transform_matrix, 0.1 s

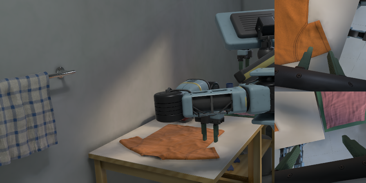R 366 -474 1028, 0 0 -100, 0 -100 0, 110. L 337 137 826, -1 0 -100, -100 7 1, 39. Base. Camera -145 1328 1280, 57 -80 -18, -82 -56 -7
right matrix: 1.000 -0.001 0.001 0.366 -0.001 -1.000 0.000 -0.474 0.001 0.000 -1.000 1.028; gripper: 0.110
left matrix: -0.069 -0.998 -0.011 0.337 -0.998 0.069 -0.001 0.137 0.002 0.011 -1.000 0.826; gripper: 0.039
base: 0.000 0.000 0.000

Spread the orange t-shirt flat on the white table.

right matrix: 1.000 -0.001 0.000 0.366 -0.001 -1.000 0.000 -0.474 0.000 0.000 -1.000 1.028
left matrix: -0.147 -0.989 -0.011 0.329 -0.989 0.147 0.000 0.144 0.002 0.011 -1.000 0.818; gripper: 0.036
